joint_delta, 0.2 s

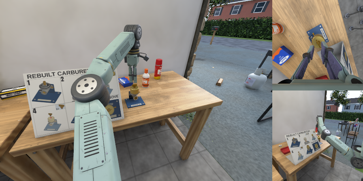R joints -6 113 77 50 79 115 72, 794 -224 177, 0 0 -100, -86 52 0, 22. Torso joints 549. Base. Head -21 31. Camera 240 -32 451, 80 -30 -52, -35 -94 0

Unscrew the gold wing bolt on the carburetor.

R494497503515494493396500
